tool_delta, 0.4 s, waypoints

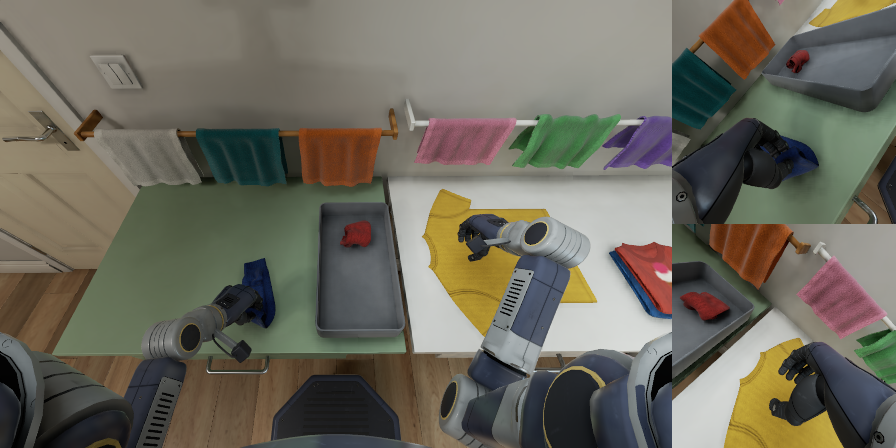R 324 586 340, 0 100 0, -9 0 100, 37, tips 15 21 124, 21 73 125, 4 73 125, -13 73 122, -28 76 109. L -207 685 208, 2 100 2, -38 3 -92, 1, tips 17 -44 122, 22 -60 126, 4 -58 125, -13 -54 122, -28 -56 109. Base. Head 0 55. Camera 1559, 0 82 57, 100 0 0

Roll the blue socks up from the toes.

R501501500500500500501t500500500i500499500m500500500r500500500l500499500 L494487498470502489499t501484493i499513495m501504498r500501500l500500500 B500500500
